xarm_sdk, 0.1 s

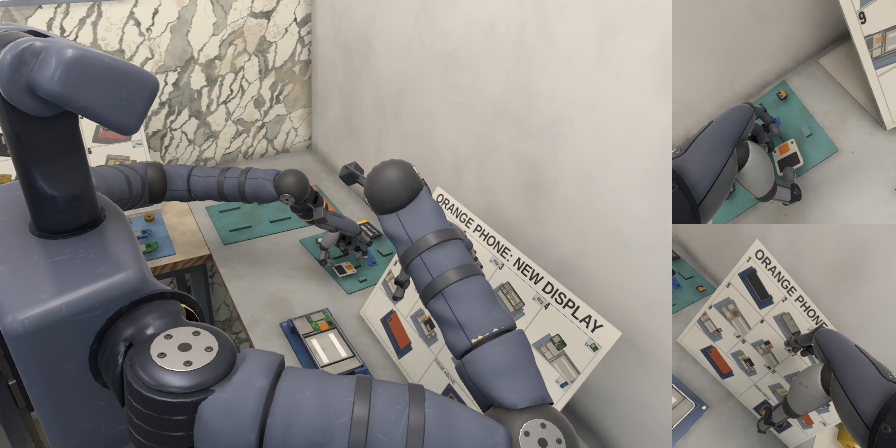R 476 -181 237, 0 0 -100, 100 0 0, 96, tips 15 -12 123, 21 106 124, 4 106 125, -13 107 122, -28 104 102. L 580 126 32, -4 -14 -99, -97 25 1, 30, tips 16 -16 107, 16 -78 108, 6 -44 74, -10 -40 66, -22 -39 59. Base. Camera -48 -591 749, 54 65 -54, 78 -63 2
right.set_servo_cartesian([476.3, -180.8, 237.0, -179.9, 0.0, 90.0])
right.set_gripper_position(850)
right.move_thumb(14.9, -12.0, 123.1)
right.move_index(21.1, 105.6, 124.2)
right.move_middle(3.9, 106.3, 125.3)
right.move_ring(-12.6, 106.7, 121.6)
right.move_little(-28.2, 104.4, 102.2)
left.set_servo_cartesian([579.7, 126.2, 32.3, 179.7, -8.1, -104.7])
left.set_gripper_position(265)
left.move_thumb(16.1, -15.8, 106.9)
left.move_index(16.1, -77.7, 107.5)
left.move_middle(6.1, -44.0, 74.1)
left.move_ring(-9.7, -40.3, 66.2)
left.move_little(-21.6, -38.7, 59.5)
base.move(0.0, 0.0, 0.0)

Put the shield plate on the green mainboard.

right.set_servo_cartesian([475.8, -180.9, 237.2, -180.0, 0.0, 90.0])
left.set_servo_cartesian([584.1, 129.3, 23.9, 180.1, -7.9, -104.8])
left.set_gripper_position(267)
left.move_index(15.6, -77.6, 107.3)
left.move_middle(6.1, -44.0, 74.2)
left.move_ring(-9.7, -40.3, 66.3)
left.move_little(-21.4, -38.6, 59.4)
base.move(0.1, 0.0, 0.0)
